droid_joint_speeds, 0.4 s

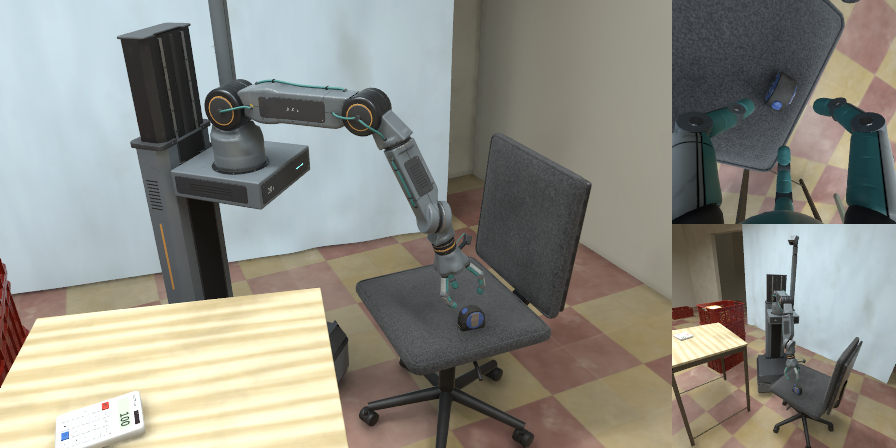R joints 1 83 70 40 16 3, 704 31 593, 29 16 -94, 64 -77 7, 76, tips 0 -46 146, 40 23 147, -40 23 147. Torso joints 514. Camera 1017 -1380 1549, -39 80 -46, 91 41 -5

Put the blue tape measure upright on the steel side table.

[-0.04, 0.31, -0.47, -0.42, 0.14, 0.38, 0.48, 0.000, 0.008, 0.001, -0.006, -0.003, 0.001, 0.005, -0.004, 0.001, 0.000]
